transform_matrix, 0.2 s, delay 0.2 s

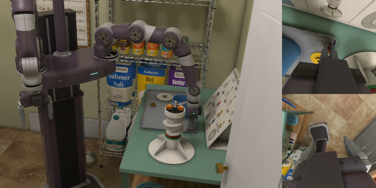R 320 -261 273, 0 0 -100, 0 -100 0, 94. L 393 496 31, -1 0 -100, 81 -59 -1, 11. Base. Camera 1468 -553 968, -74 50 -46, 55 84 3
right matrix: 1.000 0.000 -0.002 0.320 0.000 -1.000 0.000 -0.261 -0.002 0.000 -1.000 0.273; gripper: 0.094
left matrix: 0.592 0.806 -0.005 0.393 0.806 -0.592 0.003 0.496 0.000 -0.006 -1.000 0.031; gripper: 0.011
base: 0.000 0.000 0.000

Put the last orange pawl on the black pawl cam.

right matrix: 1.000 0.000 -0.001 0.320 0.000 -1.000 0.000 -0.260 -0.001 0.000 -1.000 0.273
left matrix: 0.591 0.806 -0.004 0.393 0.806 -0.591 0.003 0.496 0.000 -0.006 -1.000 0.036; gripper: 0.000
